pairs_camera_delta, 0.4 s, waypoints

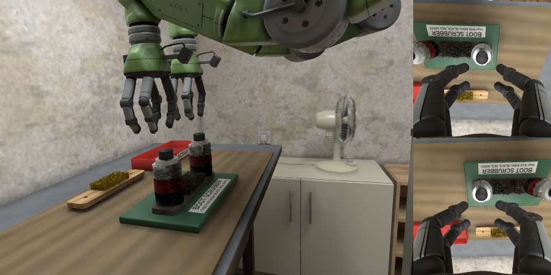R -45 -63 717, 6 98 18, -34 19 -92, 46, tips 18 -31 146, 18 31 147, -18 31 147, -18 -31 147. L -104 -27 551, 6 98 18, -34 19 -92, 45, tips 18 31 146, 18 -30 146, -18 -30 146, -18 31 146. Base. Camera 267, -6 -98 -18

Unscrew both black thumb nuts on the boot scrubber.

R: position x=+7 y=+8 z=+7 rotation rx=+1.2 ry=+21.3 rz=+3.8 grip=-13 thumb thumb_x=+0 thumb_y=+6 thumb_z=+0 index index_x=+0 index_y=-8 index_z=-1 middle middle_x=+0 middle_y=-8 middle_z=-1 ring ring_x=+0 ring_y=+8 ring_z=-1 | L: position x=+11 y=+7 z=+11 rotation rx=+2.7 ry=+39.7 rz=+7.6 grip=-6 thumb thumb_x=+0 thumb_y=-3 thumb_z=+0 index index_x=+0 index_y=+3 index_z=+0 middle middle_x=+0 middle_y=+3 middle_z=+0 ring ring_x=+0 ring_y=-3 ring_z=+0
